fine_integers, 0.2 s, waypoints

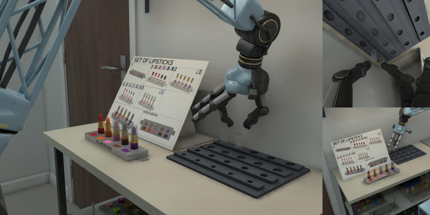R 758 -31 101, 21 26 -94, -64 76 7, 27, tips 0 -27 176, 30 125 157, 0 23 178, -30 124 158. Camera -8 -517 327, 67 71 -21, 73 -69 0
75848,-3135,10107,-9587,26742,2599,2702,0,-2682,17640,3034,12493,15668,0,2350,17819,-3035,12390,15778

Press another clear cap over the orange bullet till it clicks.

76972,-2735,8968,-9378,26676,2574,2712,0,-2671,17647,3034,12488,15672,0,2365,17829,-3034,12508,15661
